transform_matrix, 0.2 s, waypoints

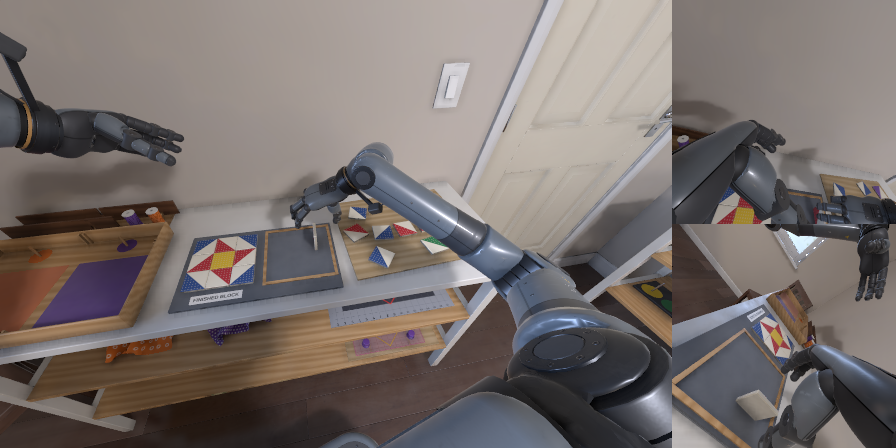R 581 -173 106, 31 3 -95, 24 97 11, 84, tips 17 -3 124, 28 97 124, 6 97 125, -13 40 67. L 608 78 338, -7 -81 -58, -99 -3 17, 96, tips 17 13 122, 29 -106 124, 6 -107 125, -18 -107 121. Camera 127 -33 530, 68 -29 -68, -39 -92 0
right matrix: -0.922 0.236 0.306 0.581 0.258 0.966 0.030 -0.173 -0.289 0.107 -0.951 0.106; gripper: 0.084; thumb: 0.017 -0.003 0.124; index: 0.028 0.097 0.124; middle: 0.006 0.097 0.125; ring: -0.013 0.040 0.067
left matrix: 0.156 -0.985 -0.074 0.608 -0.587 -0.032 -0.809 0.078 0.795 0.169 -0.583 0.338; gripper: 0.096; thumb: 0.017 0.013 0.122; index: 0.029 -0.106 0.124; middle: 0.006 -0.107 0.125; ring: -0.018 -0.107 0.121

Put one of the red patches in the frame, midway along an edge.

right matrix: -0.922 0.237 0.305 0.589 0.257 0.966 0.028 -0.182 -0.288 0.105 -0.952 0.147; gripper: 0.083; index: 0.028 0.096 0.125
